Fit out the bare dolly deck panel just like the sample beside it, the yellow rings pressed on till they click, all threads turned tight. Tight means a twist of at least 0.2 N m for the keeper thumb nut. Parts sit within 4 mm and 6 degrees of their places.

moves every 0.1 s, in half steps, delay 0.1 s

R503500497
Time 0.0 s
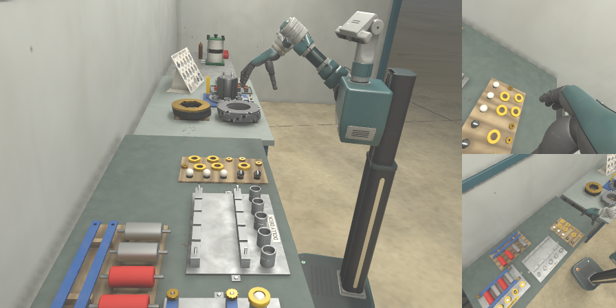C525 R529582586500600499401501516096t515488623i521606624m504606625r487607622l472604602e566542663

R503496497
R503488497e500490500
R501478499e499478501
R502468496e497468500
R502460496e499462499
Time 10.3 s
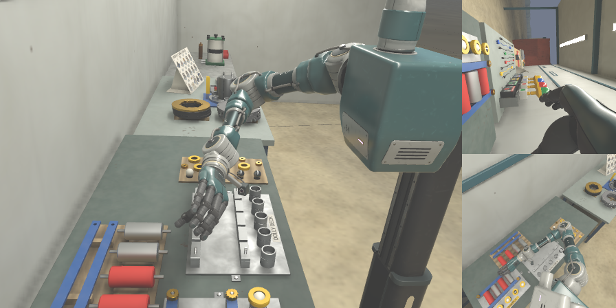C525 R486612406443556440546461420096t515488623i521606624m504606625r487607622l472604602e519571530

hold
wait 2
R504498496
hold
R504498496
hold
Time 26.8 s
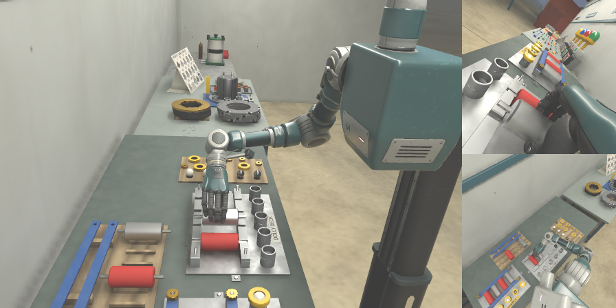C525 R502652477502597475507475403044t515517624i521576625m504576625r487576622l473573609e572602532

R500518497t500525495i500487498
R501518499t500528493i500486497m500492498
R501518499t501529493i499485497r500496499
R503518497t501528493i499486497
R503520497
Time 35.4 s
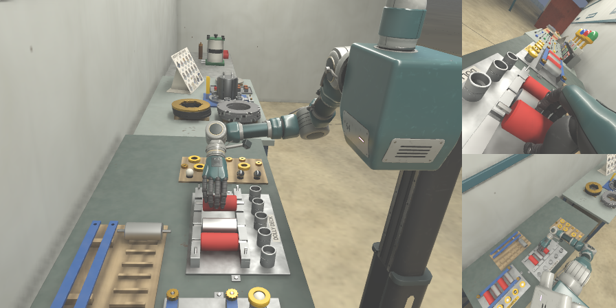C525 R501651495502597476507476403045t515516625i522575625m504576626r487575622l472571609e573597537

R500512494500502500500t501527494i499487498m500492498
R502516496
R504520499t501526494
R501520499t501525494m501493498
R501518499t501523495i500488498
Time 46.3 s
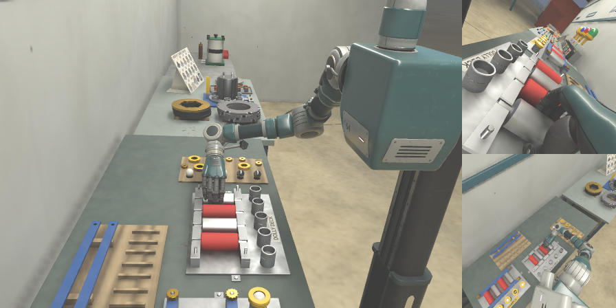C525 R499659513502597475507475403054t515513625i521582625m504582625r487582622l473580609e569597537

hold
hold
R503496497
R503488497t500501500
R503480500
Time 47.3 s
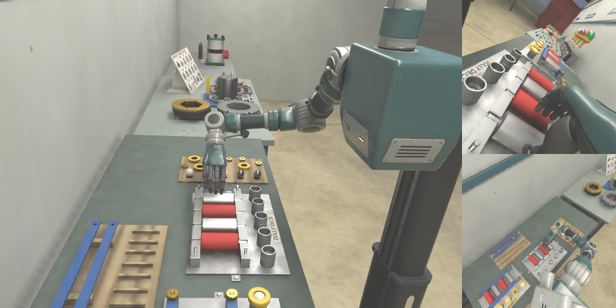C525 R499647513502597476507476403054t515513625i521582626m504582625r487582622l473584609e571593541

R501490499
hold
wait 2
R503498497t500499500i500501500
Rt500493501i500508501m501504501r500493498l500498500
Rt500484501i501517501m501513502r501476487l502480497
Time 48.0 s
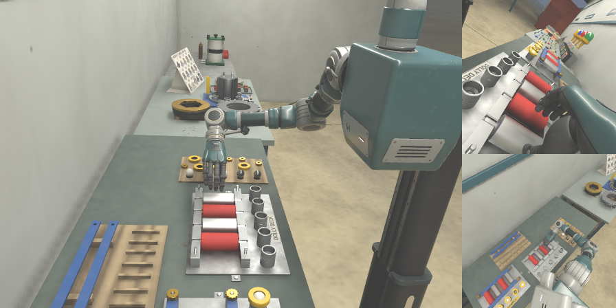C525 R499646513502597475507475403063t515508625i522587626m504584626r487577620l473582610e571592541

Rt500479499i502520499m502520501r502460465l506460481
Rt500483497i502515497m502519499r502468451l506460460
Rr501486461l501479458
Rl501495474
Rr501500495
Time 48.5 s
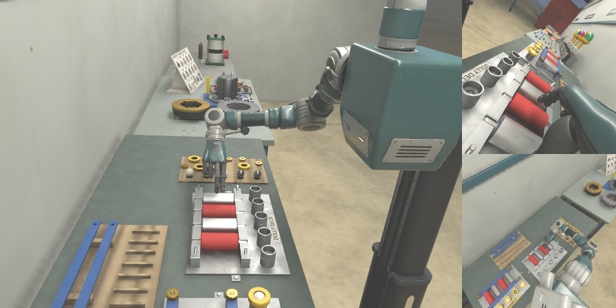C525 R499646513502597475507475403096t515488623i523603625m506605625r489540568l478539565e571592541

Rm500501500r501500498l501500498
Rl501500498
R499496496t500509502i500498500m500496500r500500499l501501496
R488488484t500515502i500492500m500490500
R470482468500502500500t500516501i500491500m500488500
R445484445501508501500t500511500m500488500
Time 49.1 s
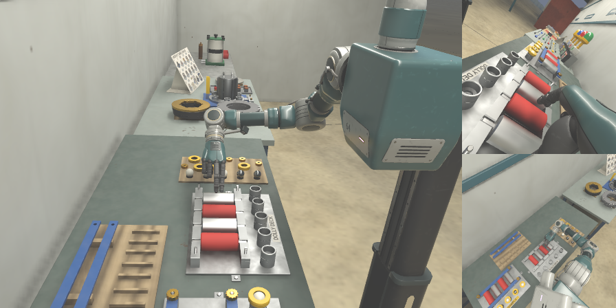C525 R496644510502597475506475403079t515501625i523594626m506597625r490540566l479539559e569593540

R431490430503516500500t500510500i501492499m500488500
R433494429504526502500t500512500i500491500m500488500
R438494434506534500500t500513500i500490500m500488500
R444496440506538500500t500510500i500489500m500488500
R444498440506538500500t500508500i500489500m500489500
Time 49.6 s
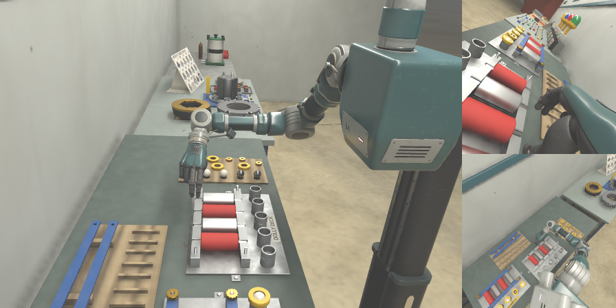C525 R479643495498598479486479403049t515517625i523582626m506580625r490540566l479539559e560599533

R444498440506538500500t500502500i500495500m500495500
R442498439507540499500t500502500i500494500m500497500
R442498442507540499500t500505499i500496499m500497499
R444498440506538497500t500500499i500498500m500499500
R444500440506538497500t499500500i500499500
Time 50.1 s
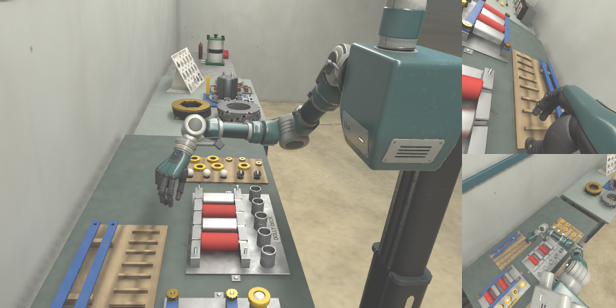C525 R462643478493599488449486415031t515524624i524571625m506570625r490540566l479539559e553604525

R442498439504538499500t500499500
R444498440504538499500
R442498442506538497500
R442498442504538496500
R441498440504538496500
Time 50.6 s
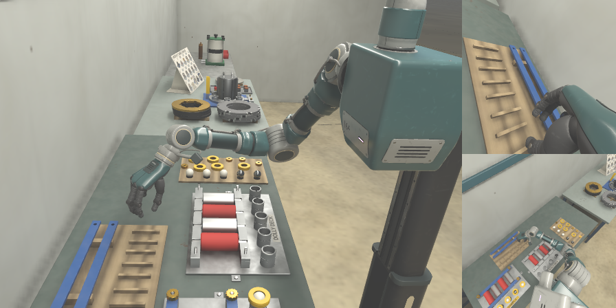C525 R447643465493600494425491435032t515523624i524571626m506571625r490540566l479539559e541609509

R442500442504538496500
R442498442504538496500
R442500442503538494500
R441502440503538494500
R444504440503538494500e443474427
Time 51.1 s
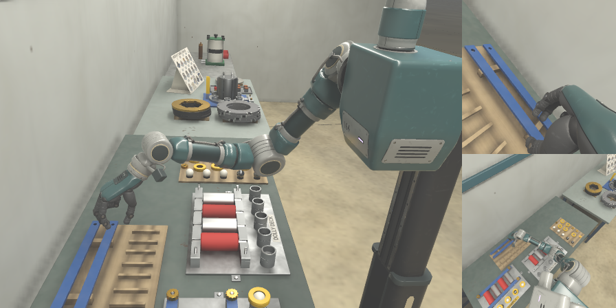C525 R429644448497600499405497468032t515523624i524571626m506571625r490540566l479539559e528608487

R442508439503538494500e435458443
R437516439502534496500e430446434
R438526443501528499500e440444422
R460534458501516499500
R484534477
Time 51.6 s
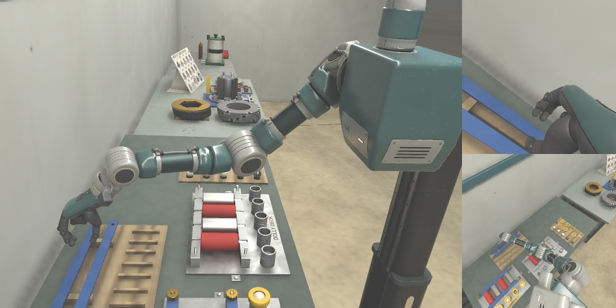C525 R414648434501600501400501494032t515523624i524571626m506571625r490540566l479539559e512596470

R497520494
hold
hold
hold
R503512497
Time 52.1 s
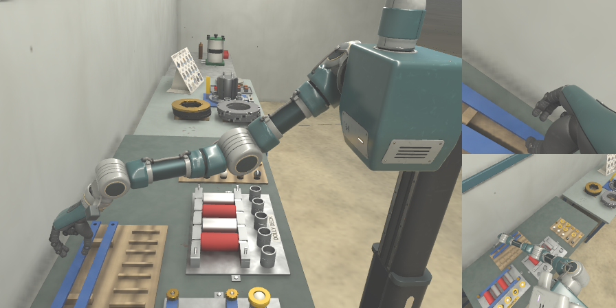C525 R413652433501600501400501495032t515523624i524571626m506571625r490540566l479539559e512595468

R503526497
R504534499
R504534499t500502500i500497500m500497500
R506526497t500507500i500494500m500491500
R503516497t500509500m500495500
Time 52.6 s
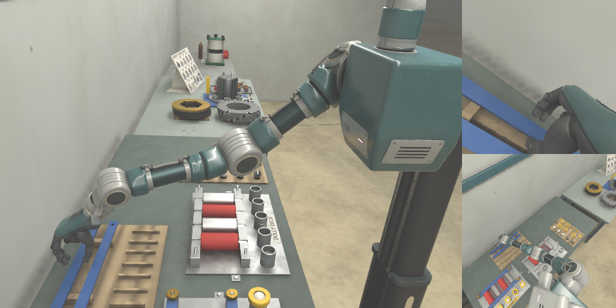C525 R413660433501600501400501495027t515526624i524568626m506568626r490540566l479539559e512595466

Rt500503501i500494500m500494500
Rt500502499i500498499m500497499
R504500499t501511496i499494498m500493497r500500498l500500498
Rt502522492i499490496m500490495r500500497
Rt503524491i498489496m499489495r500500497l500500497
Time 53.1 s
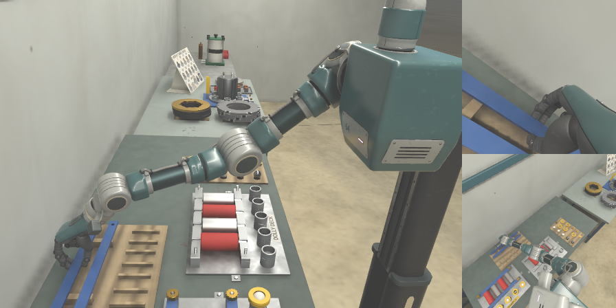C525 R413661433501600501400501495020t515529624i523564625m506563625r490540565l479539558e512595465

Rt502524492i498489497m499488496r500500497
R503494500r500500497l501501498
R503476500m500488495r500500497l501501498
R507454502r500500497l500501498
R524434513
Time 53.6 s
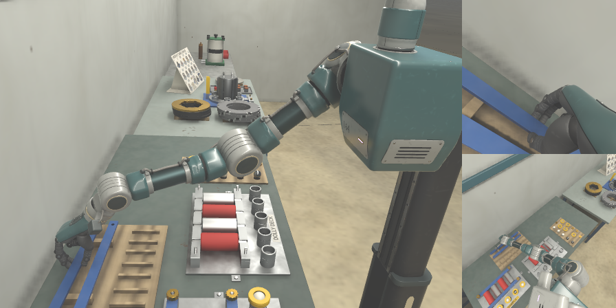C525 R413659433501600501400501495018t515530624i523564625m506563625r490540560l479540555e512596467

R547428530i499488496r500501497l500500498
R566438547e541538582
R579456558l500501498e547534593
R586478562e560538581
R589488562r499501499l500501499
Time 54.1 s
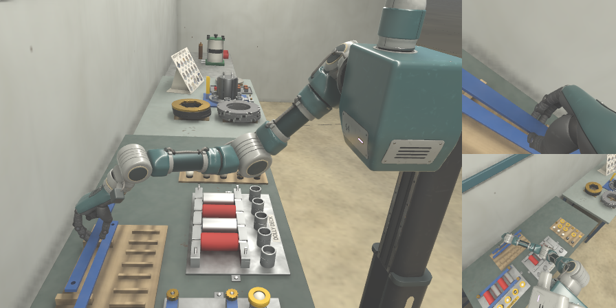C525 R430644446500600501400500495018t515530624i524563625m507563625r491541557l478541552e525607487

R590494561
R589496562
R587500564r500502499
R589500565
R589500565
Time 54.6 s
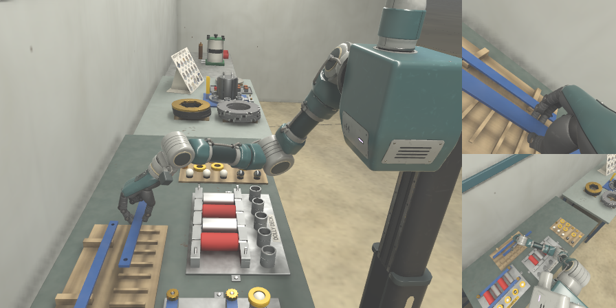C525 R454643462500600501400500495018t515530624i524563625m507563625r490543556l478542551e546613506

R587500564
R586504562
R586508562
R584514561
R579522555
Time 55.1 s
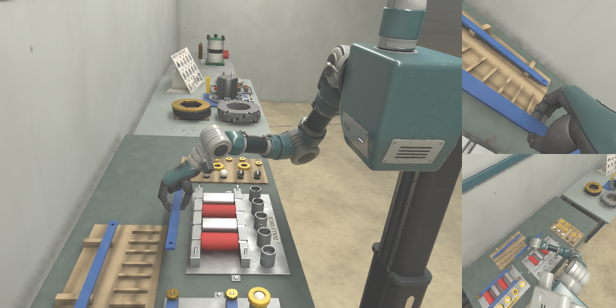C525 R474644478500600502400501494018t515530624i524563625m507563625r490543556l478542551e569609524

R555532539
R529534519e535484519
R510522505
hold
hold
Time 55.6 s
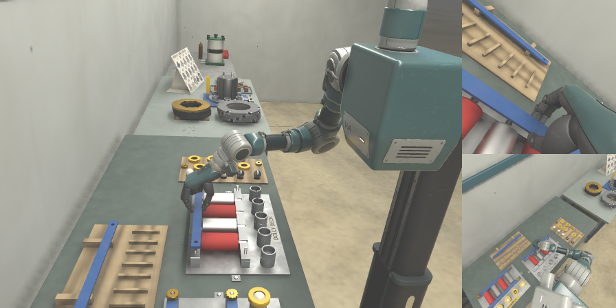C525 R484650485501600501400501494018t515530624i524563625m507563625r490543556l478542551e579605528

hold
hold
R503500500
R501504501
R501506501
R501508499
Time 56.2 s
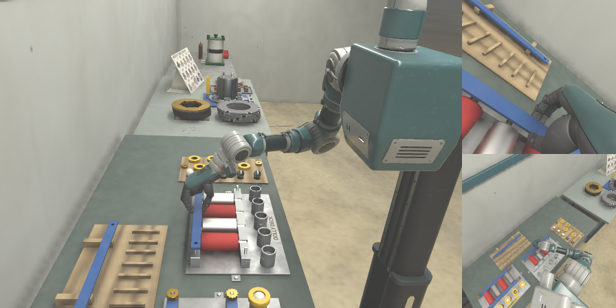C525 R484652485501600502400501494018t515530624i524563625m507563625r490543556l478542551e579605528

R503508497
R503510497
R501512499
R501510499
R501510499
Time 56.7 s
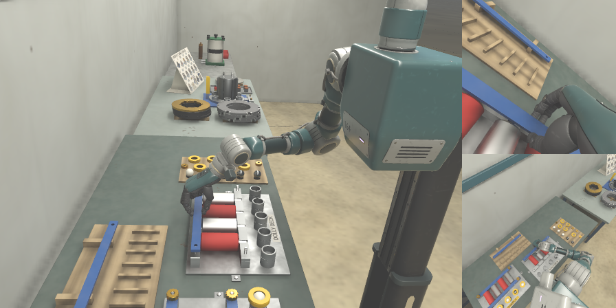C525 R484654485501600501400501494018t515530624i524563625m507563625r490543556l478542551e579606527

R501508499
R503508500t503524492i499489497
R503508500
hold
hold
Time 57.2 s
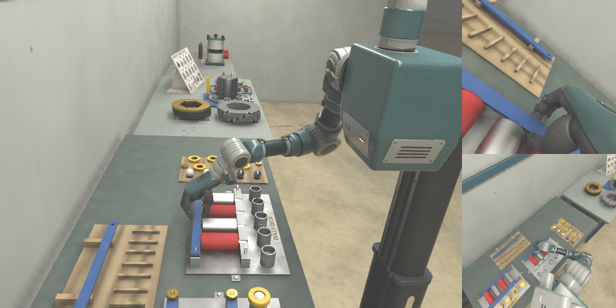C525 R484657485501600502400501494018t516530624i524563625m507563625r490543556l478542551e580606527

hold
hold
R501500499t502516495i498493498m499492497
Rt500504499i500498499m500498499
R501498499t500499500i500501500m500501500
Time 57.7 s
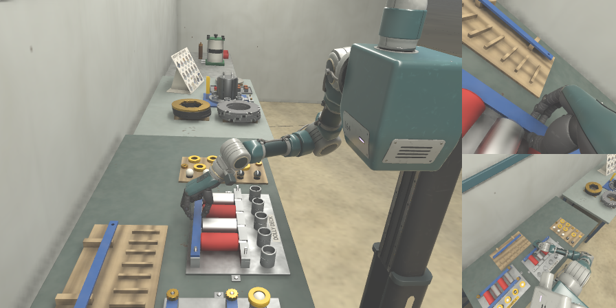C525 R484657485501600502400501494019t516530624i524564625m506563625r490543556l478542551e580606527

Rt500499500i500501500m500501500
Rt500498500i500502500m500502500
Rt500498500i500503500m500502500
Rt500498500m500502500
Rt500499500m500502500r500499501l500499501
Rr500499502l500500503
R503496497t499500500r500498506l500498505
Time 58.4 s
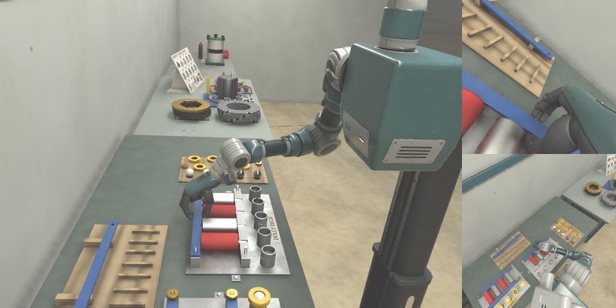C525 R484657485501600502400501494027t516526624i524568626m507568626r490542557l478541552e580606527

R503490497i499500500r500499504l500499503
R503476497r500499506l501498504
R495460491t500497500i500503500m500503500r500499505
R471444472i500503500l501499503
R449444452
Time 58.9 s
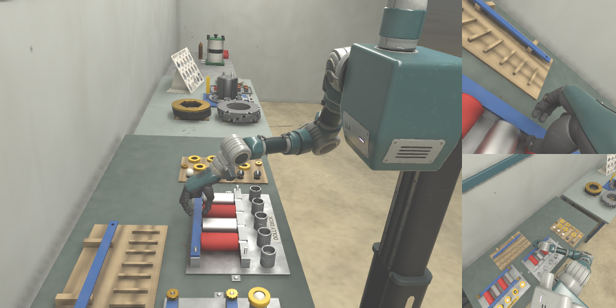C525 R483650484501600502400501494030t515524624i524569626m507570626r490540564l479539558e575607527

R433458434r500500501
R424476428l500500501
R423488427
R423494427
R423496427
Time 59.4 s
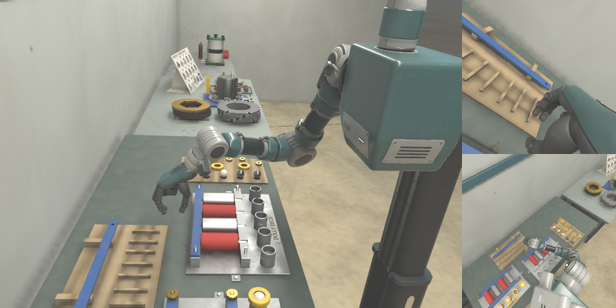C525 R461643465501600502400501495033t515523624i524571626m507571626r490540566l479539560e552613510

R423498427
R423498427
R425500425
R423504427
R425510425e430470434
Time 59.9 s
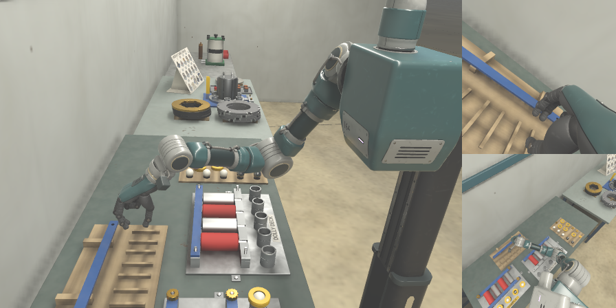C525 R440644446502600502400502495033t515523624i524571626m507571626r490540566l479539560e532611490

R427518428e428458447
R435526440e442462450
R459534462e467478459
R485534481e488492476
R499520496
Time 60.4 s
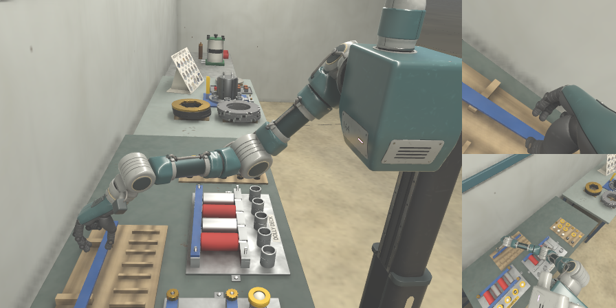C525 R426650433502600502400502495033t515523624i524571626m507571626r490540566l479539560e520604478

R503506500
hold
hold
hold
R501512499
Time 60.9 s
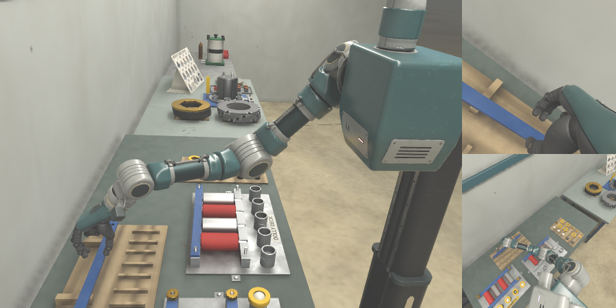C525 R426652433501600501400501495033t515523624i524571626m507571626r490540566l479539560e520604478

R501526499
R503534497
R503534497t500503500i500497500m500497500
R503526497t500508500i500494500m500494500
R501516499t500505500
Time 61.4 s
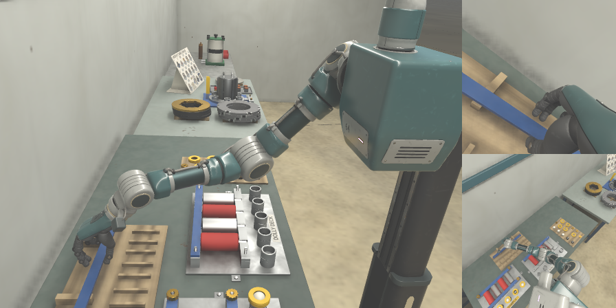C525 R426661433501600501400501495024t515528624i524567626m507567626r490540566l479539560e521604476

R501508499t500504500i500494500m500494500
Rt500501500i500499500m500499500
Rt501510497i499495498m499496498r500500499l500501499
Rt502520494i499492497m499492496r500500497l501500497
Rt502525491i498488496m499489495l501500497
Rr500500497l501501497
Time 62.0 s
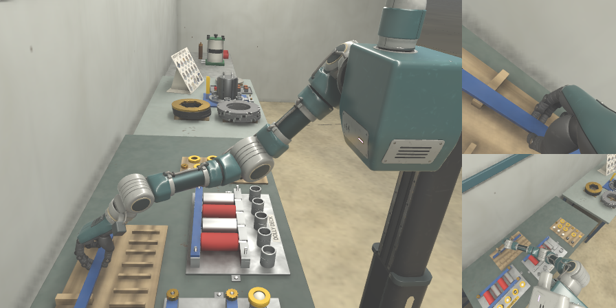C525 R426661433501600501400501495019t515530624i524564625m506564625r490540563l479539557e521604476

R503494500i498487496m500488495r500500497l501500497
R503474500r500500497l500500498
R507450502r500500497l500500498
R529432514
R554426529i499488496r500501497l500501498
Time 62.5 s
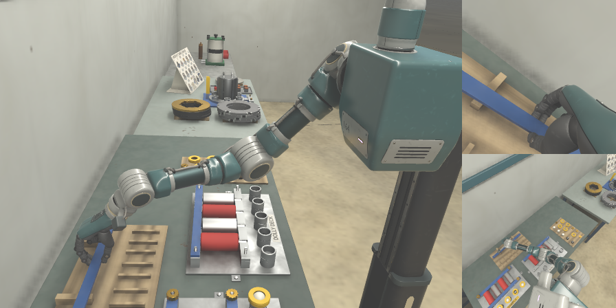C525 R428653434501600501400501495018t515530624i523564625m507564625r491540559l479540554e522605480

R578440545
R592460551
R597480554t503524491r499501499l500501499e564522577
R599490555
R599496555
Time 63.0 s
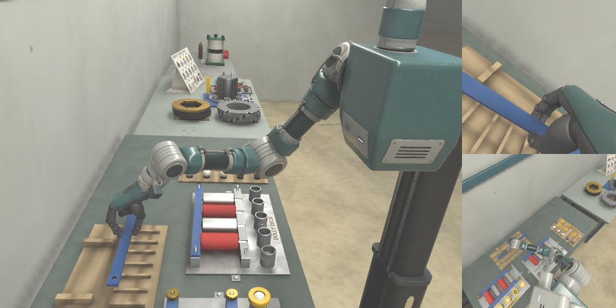C525 R448643446500600501400500495018t515530624i524564625m507564625r490541557l478541552e538612499

R600500554r500501499l500501499
R602500556
R600500557
R600500557
R599500555e587468578
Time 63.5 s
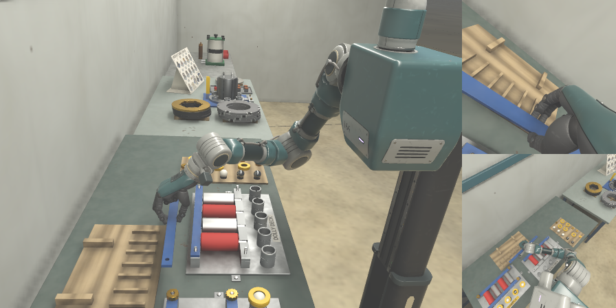C525 R477642463500600501400500494018t515531624i524564625m507564625r490542556l478542551e561611518

R599500555
R599500555
R599504555
R599506555
R596514553
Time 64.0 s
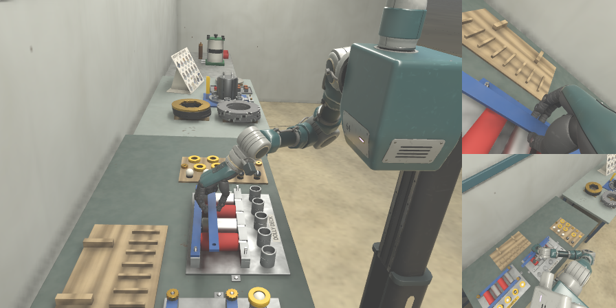C525 R500643477500600501400500494018t515531624i524564625m507564625r490542556l478542551e587596537

R589522548
R564532533
R535536517
R511524506
hold
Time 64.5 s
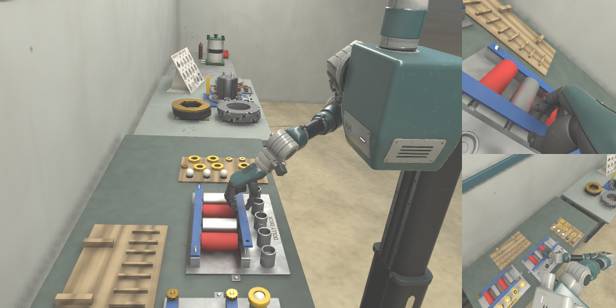C525 R517650486500600501400500494018t515531624i524564625m507564625r490542556l478542551e601585542

hold
R501500499
hold
hold
R499502499499502499500
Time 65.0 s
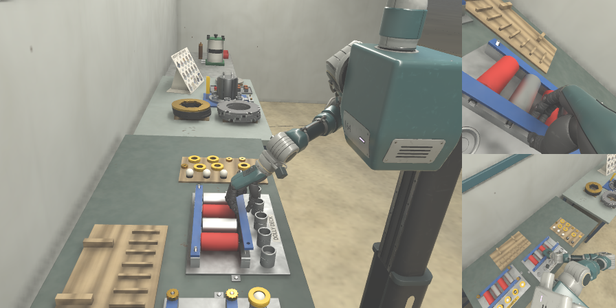C525 R517650486501600501400501494018t515531624i524564625m507564625r490542556l478542551e601585542

R499506499499504499500
R499508499e496500501
R501508499
R501510499
R501510499
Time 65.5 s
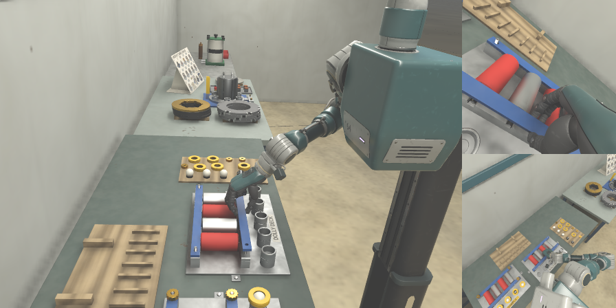C525 R517652486501600501400501495018t515531624i524564625m507564625r490542556l478542551e601586541

R500510497
R500510497
R500510497
R500510500
R501508499
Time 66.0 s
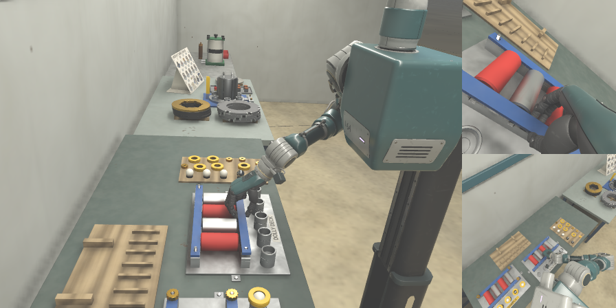C525 R517655486501600501400501495018t515530624i524564625m507564625r490542556l478542551e602587540

R501508499
R500508497
hold
hold
hold
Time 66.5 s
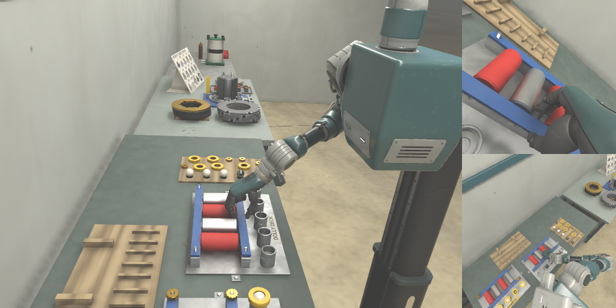C525 R517656486501600501400501496018t515530624i523563625m508564625r490542556l478542551e602588539

Rt502513496i499494498m499494498
R501502499t500501500i500500501m500499500
R501500499t500499500i500501500m500501500
R501496499t500499500i500502500m500502500
R501480499t500498500i500502500m500502500
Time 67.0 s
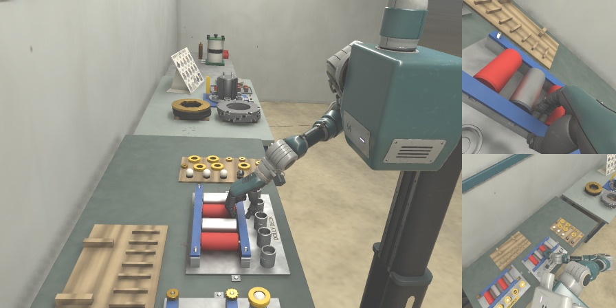C525 R517656486501600501400501495022t515528624i523565625m508566625r490542556l478542551e602587540

R500462503500502500500t500501500i500499500m500499500
R500448530500508500500t500495500i500505500m500505500r500500501l500500501
R501442562501518499500t500492500i500508500m499508500r500500503l501498503
R503454588501532499500t500492500r500499504l501497504
R503472599500542500500m499504500r500498507l500499503e544458503
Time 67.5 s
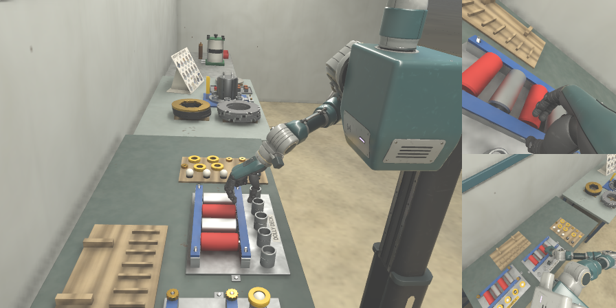C525 R517644498502600500400502509037t515521624i523573625m507573625r490542559l479540554e605576545

R504486603501548501500r500499505l500499502e547478489
R504494606501550501500l500500502e545496477
R502498608503552500500r500500502e548526460
R502500608503552500500r500500502l500500502e538540456
R501500606501550501500r500500502e527552450
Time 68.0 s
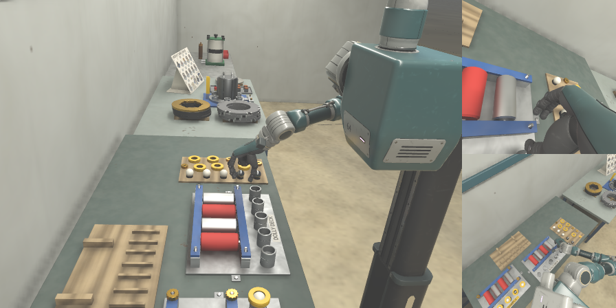C525 R518642527501600500414501552039t515520624i523574625m507574625r490540565l478540557e617577538

R501502606501550499500l500500502e510548461
R502506605501550499500e492538477
R501510603503548500500l501500501e482528492
R501518603503544500500l501500501e475524499
R501526595501538499500e470522500
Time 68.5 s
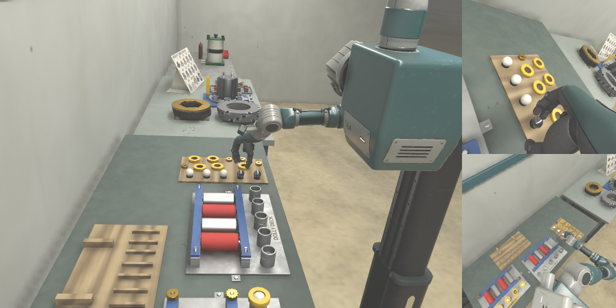C525 R518644556501600501445500584039t515520624i523574625m507574625r490540566l479540559e615587533

R501534562503524500500e477518499
R500536530e487514498
R500522508e494508497
R500506500500500500500
R500500497
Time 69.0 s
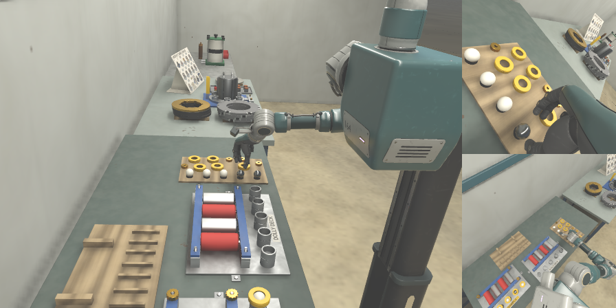C525 R518650565501600501455499589040t515519624i523574625m507574625r490540566l479540559e612590532

hold
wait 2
R499500496
R497500497
hold
hold
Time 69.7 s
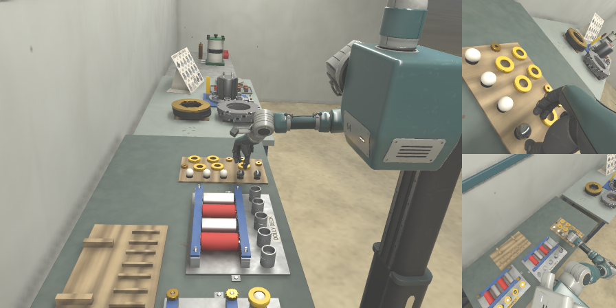C525 R518650565501600501455499589040t515519624i523574625m507574625r490540566l479540559e612590532

hold
R500512497
R500528497
R500538500
R499538499t500503500i500497500m500497500
R500530497t500508500i500492500m500492500
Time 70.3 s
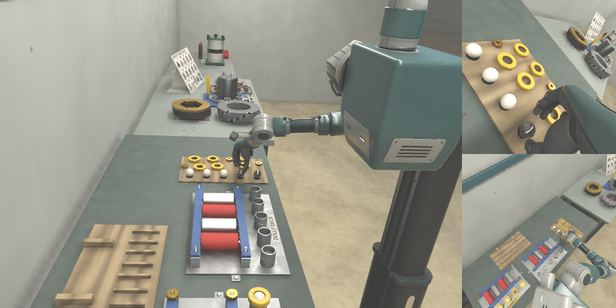C525 R518657565501600501455500589039t515520624i523574625m507574625r490540566l479540559e610593530

R500520497t500502500i500499500m500499500
Rt500507499i500497499m499497499r500500499l500500499
Rt500502500i500496500m500496500r500499500l500499500
Rt500503500i500496500m500496500
Rt500497500i500496500m500496500l500500501
